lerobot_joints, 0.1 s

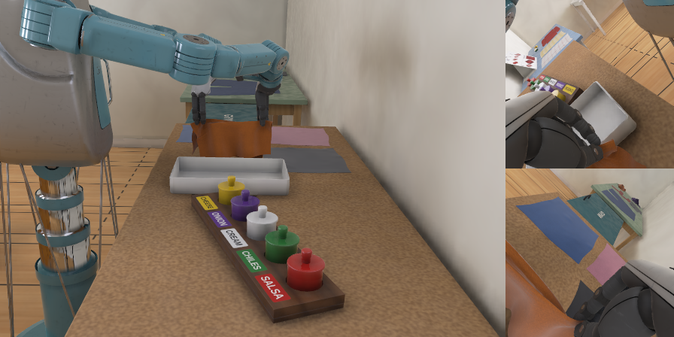R joints 81 14 -78 58 98 -60 -42, 574 -14 135, 0 0 -100, 20 98 0, 0, tips 14 40 123, 21 49 125, 4 55 123. L joints 78 31 -83 103 97 -61 -37, 396 22 136, 0 0 -100, 21 98 0, 0, tips 17 -49 122, 21 -63 124, 3 -50 125. Torso joints 359. Base. Camera 228 -1358 458, 22 92 -32, 97 -22 3
{"right_j1.pos": 80.9, "right_j2.pos": 14.3, "right_j3.pos": -78.5, "right_j4.pos": 58.0, "right_j5.pos": 98.3, "right_j6.pos": -60.1, "right_j7.pos": -42.5, "right_grip.pos": 0, "right_thumb_x.pos": 13.9, "right_thumb_y.pos": 39.8, "right_thumb_z.pos": 123.4, "right_index_x.pos": 21.4, "right_index_y.pos": 49.5, "right_index_z.pos": 125.4, "right_middle_x.pos": 4.1, "right_middle_y.pos": 54.9, "right_middle_z.pos": 123.0, "left_j1.pos": 77.8, "left_j2.pos": 31.4, "left_j3.pos": -82.6, "left_j4.pos": 102.8, "left_j5.pos": 96.7, "left_j6.pos": -60.7, "left_j7.pos": -37.0, "left_grip.pos": 0, "left_thumb_x.pos": 16.7, "left_thumb_y.pos": -49.0, "left_thumb_z.pos": 121.9, "left_index_x.pos": 20.6, "left_index_y.pos": -62.8, "left_index_z.pos": 124.0, "left_middle_x.pos": 3.4, "left_middle_y.pos": -50.5, "left_middle_z.pos": 125.1, "t1.pos": 358.8, "forward.pos": 0.0, "left.pos": 0.0, "turn_left.pos": 0.0}

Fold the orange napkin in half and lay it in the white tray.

{"right_j1.pos": 79.7, "right_j2.pos": 15.5, "right_j3.pos": -78.4, "right_j4.pos": 58.6, "right_j5.pos": 98.2, "right_j6.pos": -59.6, "right_j7.pos": -43.6, "right_grip.pos": 0, "right_thumb_x.pos": 18.0, "right_thumb_y.pos": 62.0, "right_thumb_z.pos": 113.6, "right_index_x.pos": 18.8, "right_index_y.pos": 30.3, "right_index_z.pos": 115.9, "right_middle_x.pos": 4.3, "right_middle_y.pos": 52.6, "right_middle_z.pos": 122.4, "left_j1.pos": 77.8, "left_j2.pos": 30.2, "left_j3.pos": -84.7, "left_j4.pos": 102.4, "left_j5.pos": 95.8, "left_j6.pos": -58.7, "left_j7.pos": -36.4, "left_grip.pos": 0, "left_thumb_x.pos": 18.3, "left_thumb_y.pos": -66.1, "left_thumb_z.pos": 113.1, "left_index_x.pos": 20.0, "left_index_y.pos": -51.8, "left_index_z.pos": 120.1, "left_middle_x.pos": 4.6, "left_middle_y.pos": -42.2, "left_middle_z.pos": 120.8, "t1.pos": 357.6, "forward.pos": 0.0, "left.pos": -0.2, "turn_left.pos": 0.0}
